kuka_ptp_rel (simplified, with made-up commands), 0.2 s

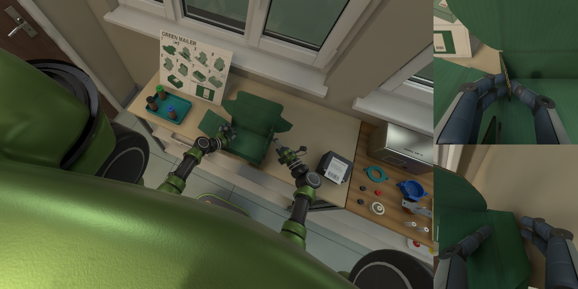R joints 5 -11 87 95 -58 55, 524 -98 85, 63 45 -64, -19 -71 -68, 50, tips 0 -33 145, 12 33 147, -12 33 146. L joints 0 -16 88 74 -39 14, 526 159 50, 89 4 -45, 0 -100 -9, 0, tips 0 10 145, 12 -7 146, -12 -2 146. Torso joints 678. Base. Camera 84 24 909, 35 17 -92, 43 -90 0

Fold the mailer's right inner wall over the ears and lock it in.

R: GRIP(57.3)
L: SET_index({index_x 0.0, index_y 0.6, index_z -1.9})
L: SET_middle({middle_x 0.0, middle_y -1.4, middle_z -0.1})
